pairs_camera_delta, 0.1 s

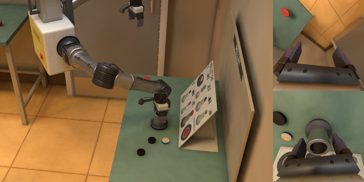R 122 128 1916, -1 80 60, -22 -59 78, 76. L -5 -416 2190, -1 80 60, -46 -54 71, 94. Camera 2168, 1 -80 -60

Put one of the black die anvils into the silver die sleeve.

R: position x=+0 y=-4 z=-3 | L: position x=+0 y=+0 z=+0
